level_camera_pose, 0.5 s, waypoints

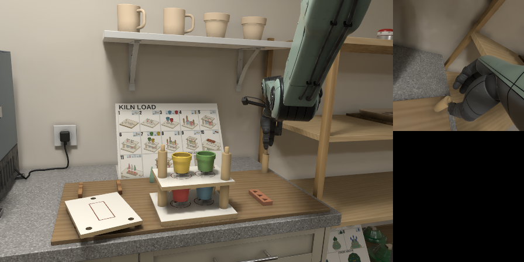R 287 292 1226, 1 100 3, 33 -3 94, 33, tips 20 30 149, 31 82 149, 8 83 150, -13 49 79. Base. Camera 426, 1 20 98, 100 -4 0
R572573556501600503533497594033t500500500i500500500m500500500r500500500 B500500500

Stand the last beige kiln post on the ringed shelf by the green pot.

R572585556502600503533496594033r500501500
